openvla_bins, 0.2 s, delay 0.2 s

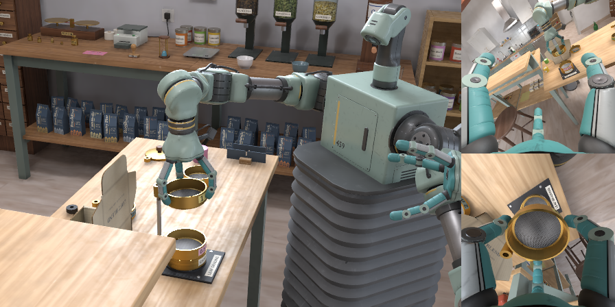R -104 86 1288, 2 92 40, 28 38 -88, 93, tips 0 -55 147, 48 27 147, -47 26 146. L 322 37 1077, -98 -4 18, 18 -35 92, 142, tips 0 82 147, 71 -41 147, -71 -41 147. Base. Camera 801, 4 -91 -40

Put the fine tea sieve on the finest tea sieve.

128 132 129 128 128 128 140 128 128 128 128 128 128 128 128 128 128 128 128 128 128 128 255 128 128 128 128 128 128 128 128 128 128 128 128
